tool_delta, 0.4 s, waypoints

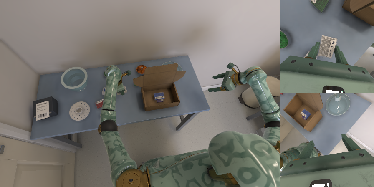R 439 755 448, -53 80 27, 48 2 88, 92. L -119 864 462, 10 99 5, 36 1 -93, 49. Base. Camera 945, 1 89 45, 100 -1 0

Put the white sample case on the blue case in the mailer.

R575510543525505467488 L553576459503501461494 B500500500
